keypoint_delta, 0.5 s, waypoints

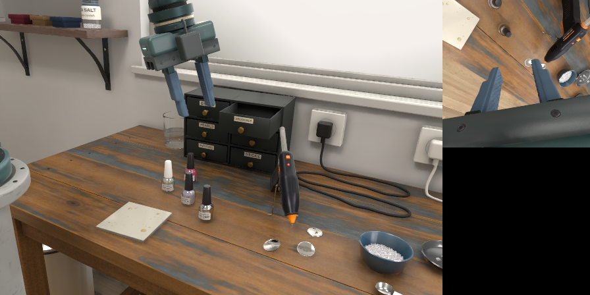R -36 139 576, 27 96 5, 82 -26 51, 40. Camera 368, 1 35 94, 100 -4 0

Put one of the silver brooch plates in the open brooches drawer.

R641566419455496554475513489
